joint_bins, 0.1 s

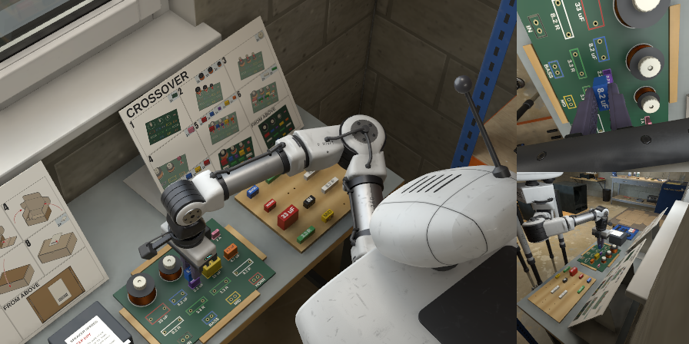R joints 42 99 -83 124 102 -91 -14, 607 139 850, 0 -1 -100, 99 11 0, 15. Torso joints 518. Base. Camera -130 546 2180, 50 -39 -77, -61 -79 0

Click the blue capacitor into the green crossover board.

122 127 125 125 126 129 131 0 128 128 128 128
